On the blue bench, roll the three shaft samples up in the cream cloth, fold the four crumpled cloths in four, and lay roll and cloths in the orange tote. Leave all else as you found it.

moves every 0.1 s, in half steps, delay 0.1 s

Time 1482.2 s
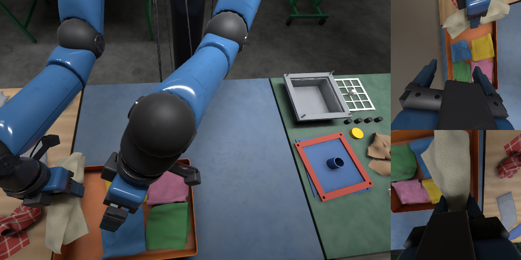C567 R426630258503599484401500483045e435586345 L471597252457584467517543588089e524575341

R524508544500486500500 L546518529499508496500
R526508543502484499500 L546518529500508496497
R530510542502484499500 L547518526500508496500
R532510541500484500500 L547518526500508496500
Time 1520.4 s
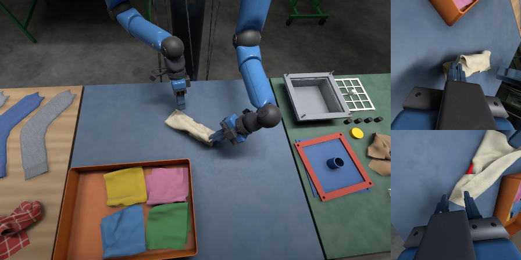C567 R495663345512591460520458412042e434617426 L526661308436577495444458572003e555616390

R497510497481490497500
R497510497481492497500
R499510498481492495504
R499512498481492495500
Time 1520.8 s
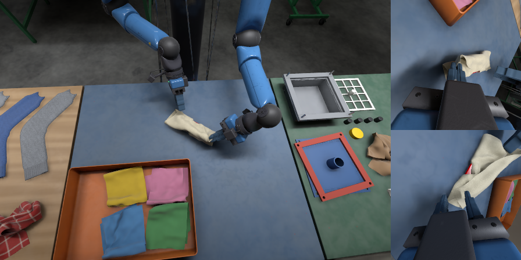C567 R494665344518584448525446420046e429615431 L526661308436577495444458572003e555616390

R500512494481492497500
R503508486488494496500
R505506481493496499500
R508502477
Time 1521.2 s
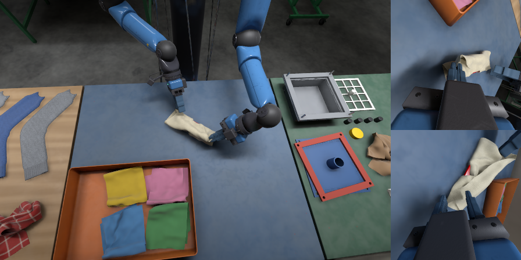C567 R495667342523577441527436428046e426614434 L526661308436577495444458572003e555616390

R508502477
R508500482
R504498488
R500500496
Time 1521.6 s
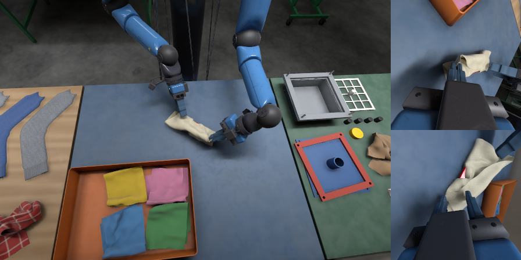C567 R496667338523577440528436429046e429615432 L526661308436577495444458572003e555616390

hold
hold
hold
R506500498500500500494
R508500499500500500484
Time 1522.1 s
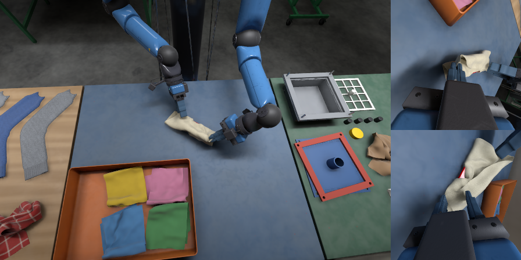C567 R496667337523577440528436429046e429615432 L526661308436577495444458572003e555616390

R508500499
R507500497
hold
hold
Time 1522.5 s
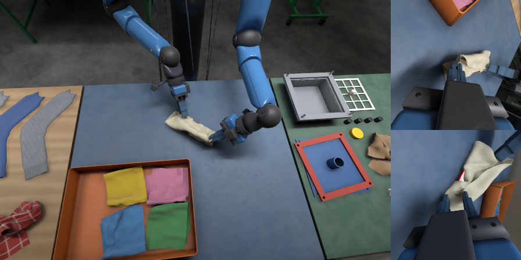C567 R498667337523577440528436429030e430616430 L526661308436577495444458572003e555616390

R501500502500500500488
hold
hold
R500500500500500500482
